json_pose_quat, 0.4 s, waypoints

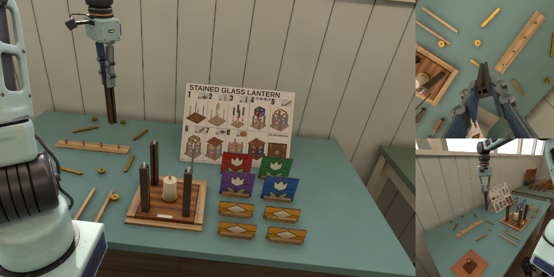R 520 29 329, 1 -1 -100, 64 77 0, 22. Base. Camera -325 -319 657, 86 2 -51, 7 -99 8
{"arm": {"position": [0.520, 0.029, 0.329], "rotation": [0.005, 0.342, 0.940, -0.001], "gripper": 0.022}, "base": [0.000, 0.000, 0.000]}

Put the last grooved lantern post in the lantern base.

{"arm": {"position": [0.470, -0.103, 0.369], "rotation": [0.005, 0.519, 0.855, -0.003], "gripper": 0.000}}
